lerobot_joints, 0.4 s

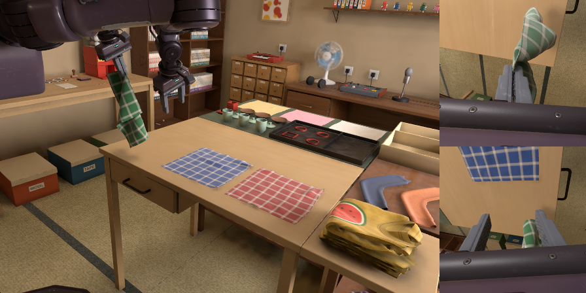R joints 108 60 -111 120 -58 -5 61, 497 -180 1040, 35 24 -91, -94 9 -34, 60. L joints 121 26 -111 113 -72 1 81, 498 72 1102, 37 1 -93, -93 9 -37, 2. Torso joints 799. Base. Camera -245 -889 1332, 76 52 -39, 59 -81 6
{"right_j1.pos": 108.3, "right_j2.pos": 60.2, "right_j3.pos": -111.4, "right_j4.pos": 119.8, "right_j5.pos": -58.0, "right_j6.pos": -5.4, "right_j7.pos": 61.0, "right_grip.pos": 55, "left_j1.pos": 120.6, "left_j2.pos": 26.0, "left_j3.pos": -110.6, "left_j4.pos": 112.9, "left_j5.pos": -71.8, "left_j6.pos": 0.8, "left_j7.pos": 80.5, "left_grip.pos": 2, "t1.pos": 799.0, "forward.pos": 0.0, "left.pos": 0.0, "turn_left.pos": 0.0}

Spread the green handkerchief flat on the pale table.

{"right_j1.pos": 108.3, "right_j2.pos": 60.2, "right_j3.pos": -111.4, "right_j4.pos": 119.6, "right_j5.pos": -58.0, "right_j6.pos": -5.4, "right_j7.pos": 61.0, "right_grip.pos": 55, "left_j1.pos": 120.6, "left_j2.pos": 26.0, "left_j3.pos": -110.7, "left_j4.pos": 112.7, "left_j5.pos": -71.8, "left_j6.pos": 0.8, "left_j7.pos": 80.4, "left_grip.pos": 0, "t1.pos": 799.0, "forward.pos": -0.4, "left.pos": 0.1, "turn_left.pos": 0.0}
